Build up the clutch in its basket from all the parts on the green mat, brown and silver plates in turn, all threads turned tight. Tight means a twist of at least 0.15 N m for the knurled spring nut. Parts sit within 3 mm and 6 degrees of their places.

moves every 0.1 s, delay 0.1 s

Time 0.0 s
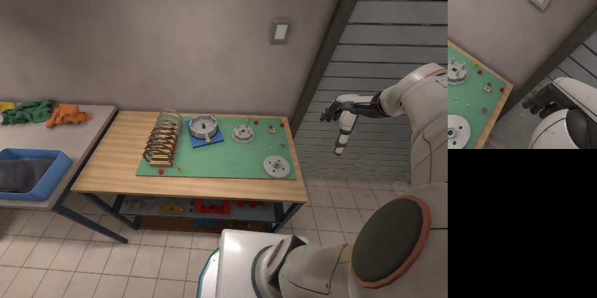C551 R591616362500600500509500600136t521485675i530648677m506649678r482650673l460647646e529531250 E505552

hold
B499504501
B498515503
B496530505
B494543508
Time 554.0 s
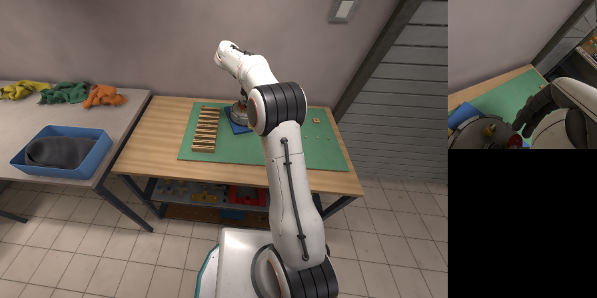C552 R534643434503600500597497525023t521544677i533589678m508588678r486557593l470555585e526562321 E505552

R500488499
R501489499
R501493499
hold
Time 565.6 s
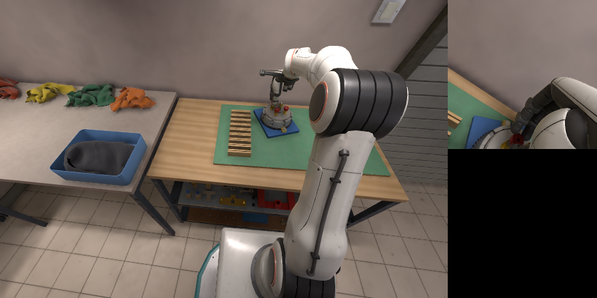C551 R565639444501600503515497599015t522546677i534582678m508583677r486561580l469559572e550544311 E505552

R501503500
R500503499
R500505499
R500506499t500512496m500496498
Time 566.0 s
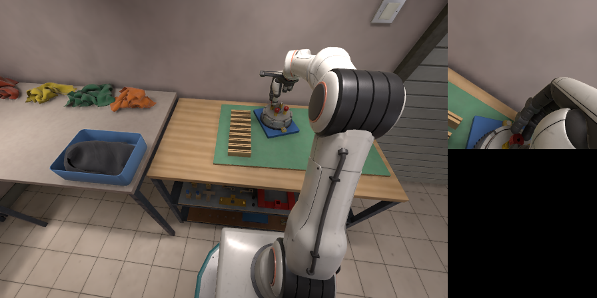C551 R565640445500600503515497599015t522546677i534582678m508583677r486561580l469559572e550544312 E505552

R501503499
R501501499
R500502499
R500502499
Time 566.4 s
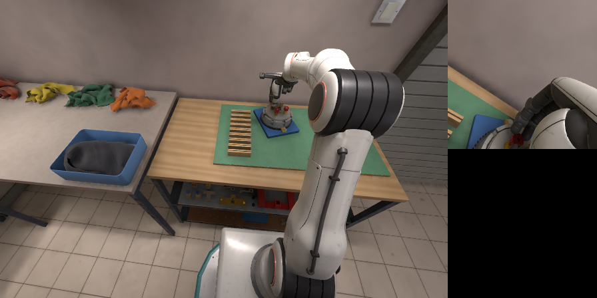C551 R565641445500600503515497599015t521546676i534582678m508582677r486561580l469559572e551545312 E505552

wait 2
Rt500506499i499497499m500498500
Rt500501500i500501500m500500501
Rt500499500m500501500
Rt500499500i500502500m500502500
R500501499500499500500t500498500i500502500m500503500
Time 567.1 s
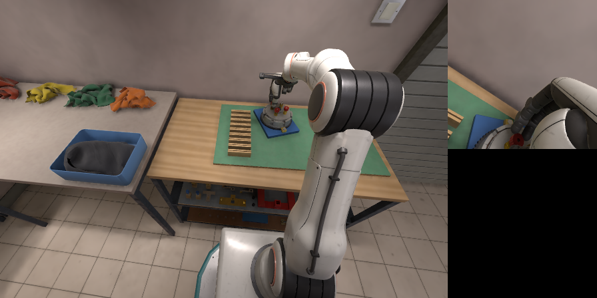C551 R565642445500600503515497599018t521544677i534583678m508583677r486561580l469559572e551545312 E505552

Rt500498500i500503500m500503500
Rt500497500i500503500m500503500
Rt500499500i500505500m500503500r500499502l500499502
Rt501501500m500503500r500500505l501497508
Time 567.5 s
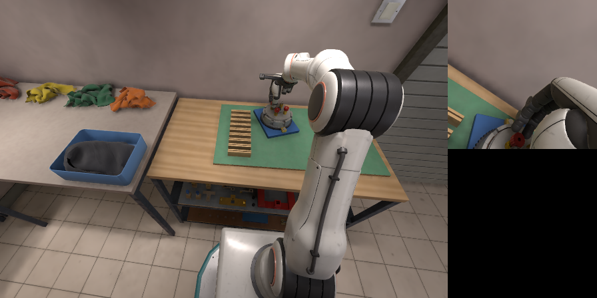C551 R565642445500600503514497599024t521542677i534586678m508587677r486561580l469559572e551545312 E505552

Rr500498506l500499506
Rr500495506l500499503
Rr500497506l500500502
Rr500499507l501500502
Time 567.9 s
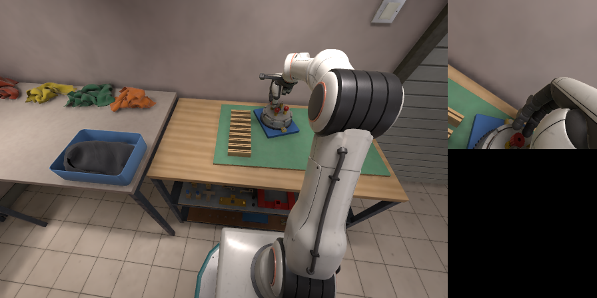C551 R565642445500600503514497599026t521543677i534590678m509590677r486557588l469557579e551545312 E505552

Rl501500502
Rl501500502
R501497499l500500502
R501494499l500500502
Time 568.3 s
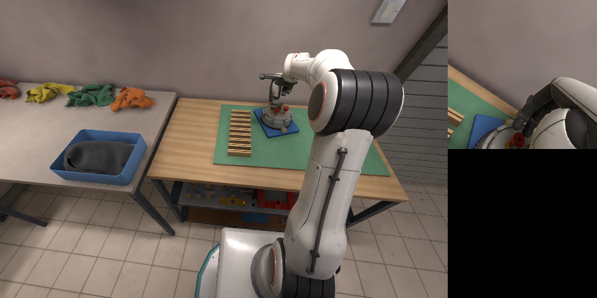C551 R565642445500600503514497599026t521543677i534590678m509590677r486557593l470557582e551545312 E505552

R500489500501500500500
R499486501502500500500l501499501
R497487505504500499500l501499501
R496490509508500498500
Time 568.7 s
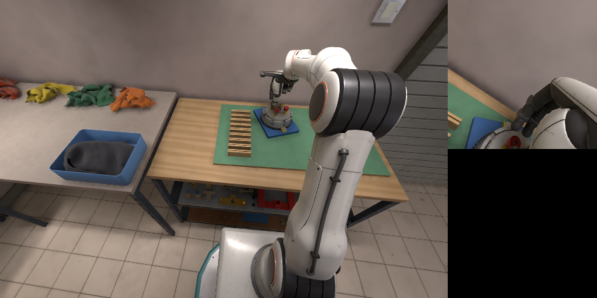C551 R565638446501600505514495599026t521543677i534590678m509590677r486557594l470556583e550544311 E505552

R495494510509500498500l500500501
R497496508507500499500l500500501
R498501505505500500500
R499509501
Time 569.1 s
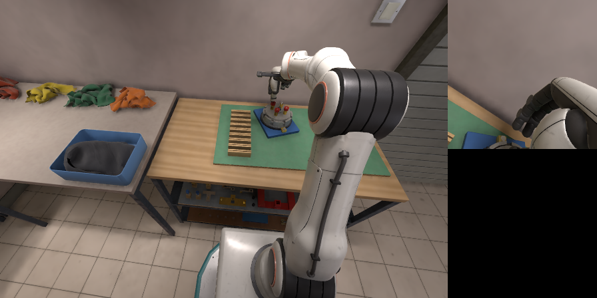C551 R563635450503599515514485598026t521543677i534590678m509590677r486557594l470556584e549543310 E505552

R501510502
R503505506
R506504506
R510504504t500499500
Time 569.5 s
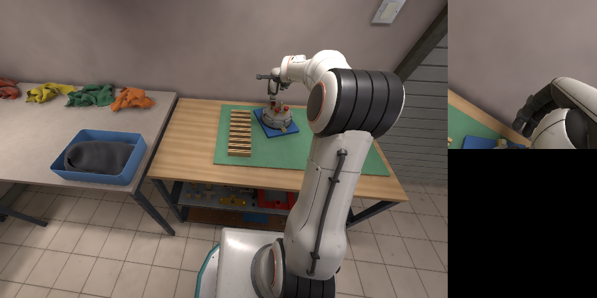C551 R563637453503598517514483597025t521544676i534590678m509590677r486557594l470556585e550544312 E505552

R512503500
R513502496
R511500492t498497501
R508500489t498495501
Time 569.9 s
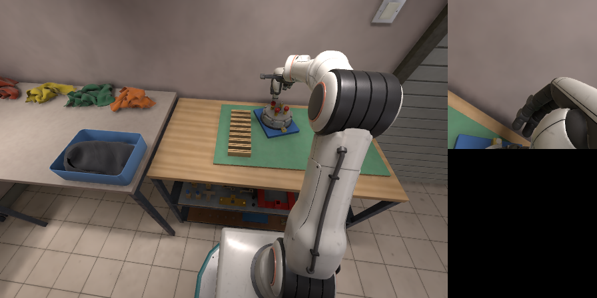C551 R567638453502599517514483597022t523546676i534590678m509590677r486557594l470556585e551545312 E505552

R503500487t498493502
R497500487t499492502
R492500490t500493502
R489500494t501495501
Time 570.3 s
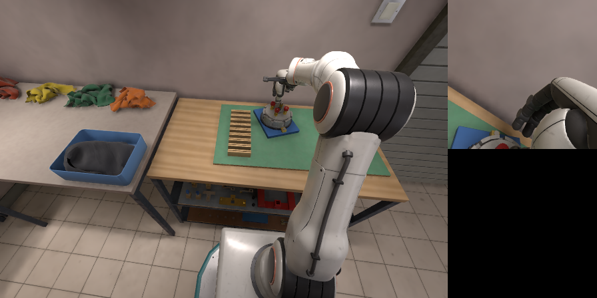C551 R569638449502598518514482597025t520543677i534590678m509590677r486557594l470556585e551543309 E505552

R487501498
R487501502t503498500
R489499506t504499500
R493494509t505501500
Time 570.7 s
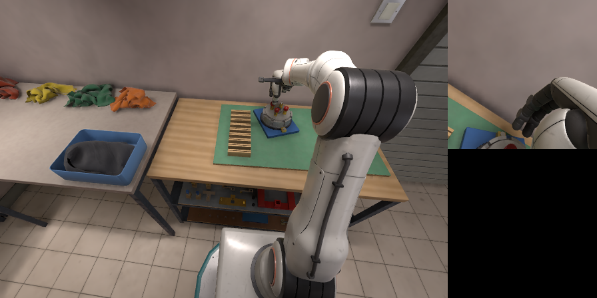C551 R563638448503598517514483597030t518539677i534590678m509590677r486557594l470556585e549542309 E505552

R497492508
R501493504t504506499
R503500500t500505499
R502507499
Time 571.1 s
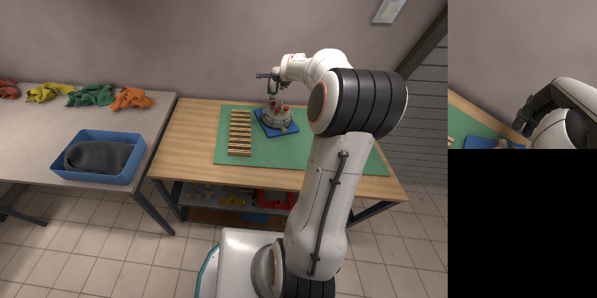C551 R562636451503599517514483598028t523540677i534590678m509590677r486557594l470556585e549543310 E505552

R501508501t498502500
R502504505
R506504507
R510504505
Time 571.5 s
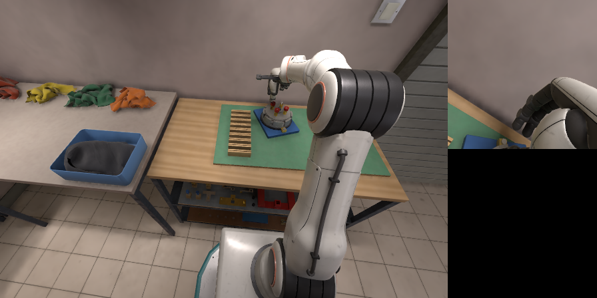C551 R563638452502598517514483597025t521544676i534590678m509590677r486557594l470556585e550544312 E505552

R513503501
R513500496t499497501
R511500491
R507500488t498494501
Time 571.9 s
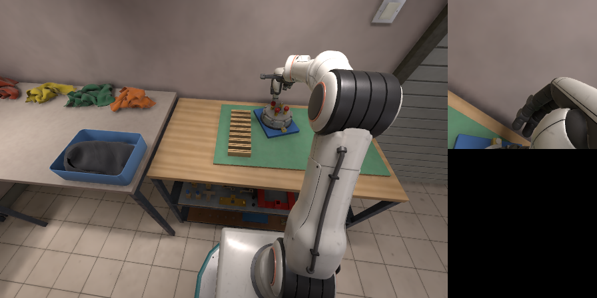C551 R568638453502599517514483597022t523547676i534590678m509590677r486557594l470556585e552545312 E505552

R502500487
R497501488t499492501
R492500491t501494501
R489500494
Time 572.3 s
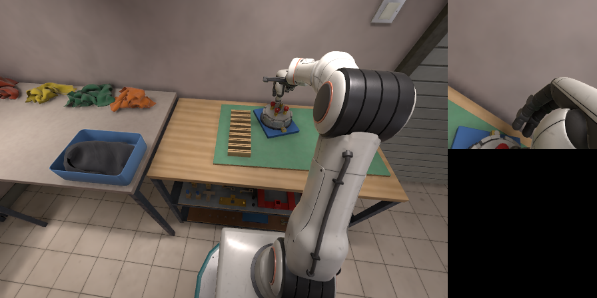C551 R568638448503598518514482597026t519543676i534590678m509590677r486557594l470556585e551542308 E505552

R487500498
R487501502t503497500
R489499506t504499500
R492494509t505501500
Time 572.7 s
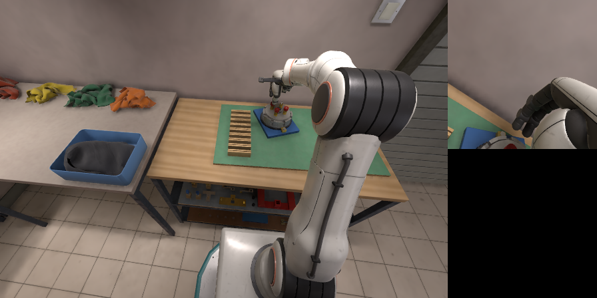C551 R564638448503598517514482597030t518539677i534590678m509590677r486557594l470556585e550542308 E505552

R497492508
R501493504t503506499
R502500500t500505500
R502507499t499503500
